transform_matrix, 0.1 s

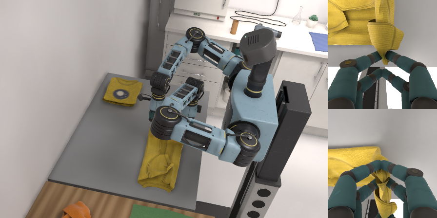R 417 -68 129, 0 0 -100, 0 -100 0, 0, tips 19 -7 128, 19 2 127, -19 10 130, -19 -8 129. L 275 -72 131, 0 -1 -100, 0 -100 1, 1, tips 19 11 129, 19 -6 128, -19 -5 128, -19 4 128. Base. Camera 274 1063 1152, 8 -76 -64, -98 -18 10
right matrix: 1.000 0.004 -0.003 0.417 0.004 -1.000 -0.004 -0.068 -0.003 0.004 -1.000 0.129; gripper: 0.000; thumb: 0.019 -0.007 0.128; index: 0.019 0.002 0.127; middle: -0.019 0.010 0.130; ring: -0.019 -0.008 0.129
left matrix: 1.000 0.005 0.000 0.275 0.005 -1.000 -0.010 -0.072 0.000 0.010 -1.000 0.131; gripper: 0.001; thumb: 0.019 0.011 0.129; index: 0.019 -0.006 0.128; middle: -0.019 -0.005 0.128; ring: -0.019 0.004 0.128
base: 0.000 0.000 0.000

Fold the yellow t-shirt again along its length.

right matrix: 1.000 0.008 0.000 0.416 0.008 -1.000 0.000 -0.042 0.000 0.000 -1.000 0.144; thumb: 0.019 0.015 0.114; index: 0.019 -0.028 0.100; middle: -0.019 -0.030 0.099; ring: -0.019 0.028 0.100
left matrix: 1.000 0.005 -0.003 0.275 0.005 -1.000 -0.004 -0.046 -0.003 0.004 -1.000 0.144; gripper: 0.000; thumb: 0.019 -0.016 0.112; index: 0.019 0.030 0.099; middle: -0.019 0.029 0.100; ring: -0.019 -0.029 0.100
